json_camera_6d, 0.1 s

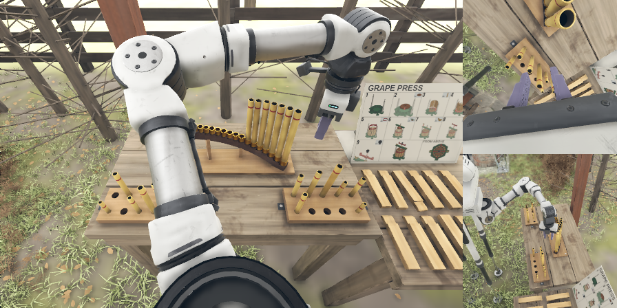R 227 -64 543, 0 65 76, 42 -69 59, 36. Base. Head 0 49. Camera 630, 0 -66 -75
{"arm": {"position": [0.227, -0.064, 0.543], "rotation": [-0.906, -0.319, 0.278, 0.423, -0.686, 0.592], "gripper": 0.036}, "base": [0.000, 0.000, 0.000], "head": [-0.002, 0.851]}

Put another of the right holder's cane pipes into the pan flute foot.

{"arm": {"position": [0.251, -0.036, 0.547], "rotation": [-0.887, -0.343, 0.310, 0.463, -0.668, 0.583], "gripper": 0.036}, "base": [0.000, 0.000, 0.000], "head": [-0.003, 0.851]}
